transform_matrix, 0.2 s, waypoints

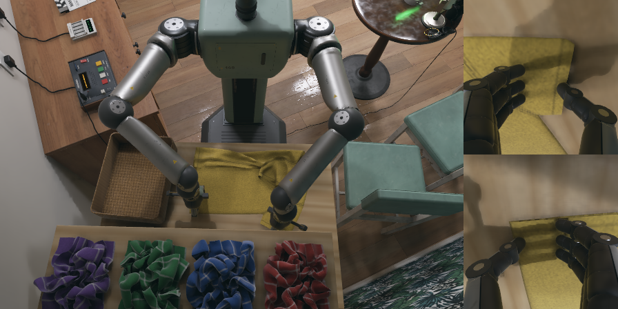R 554 -187 759, -2 0 -100, -100 0 2, 40, tips 0 -30 145, 23 28 146, 0 28 146, -23 28 146. L 625 133 760, -2 2 -100, 85 -52 -2, 43, tips 0 31 145, 23 -29 147, 0 -29 147, -23 -28 147. Base. Camera 852 -10 2008, -38 -3 -93, -2 100 -3
right matrix: 0.000 -1.000 -0.017 0.554 -1.000 0.000 -0.002 -0.187 0.002 0.017 -1.000 0.759; gripper: 0.040; thumb: 0.000 -0.030 0.145; index: 0.023 0.028 0.146; middle: 0.000 0.028 0.146; ring: -0.023 0.028 0.146
left matrix: 0.522 0.853 -0.016 0.625 0.853 -0.521 0.019 0.133 0.008 -0.024 -1.000 0.760; gripper: 0.043; thumb: 0.000 0.031 0.145; index: 0.023 -0.029 0.147; middle: 0.000 -0.029 0.147; ring: -0.023 -0.028 0.147
base: 0.000 0.000 0.000

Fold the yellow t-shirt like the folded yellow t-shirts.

right matrix: 0.000 -1.000 -0.019 0.552 -1.000 0.000 -0.002 -0.187 0.002 0.019 -1.000 0.758; gripper: 0.032; thumb: 0.000 -0.025 0.145; index: 0.023 0.023 0.146; middle: 0.000 0.024 0.146; ring: -0.023 0.023 0.146
left matrix: 0.521 0.853 -0.025 0.622 0.854 -0.520 0.023 0.135 0.007 -0.033 -0.999 0.757; gripper: 0.034; thumb: 0.000 0.026 0.145; index: 0.023 -0.024 0.147; middle: 0.000 -0.024 0.147; ring: -0.023 -0.023 0.147
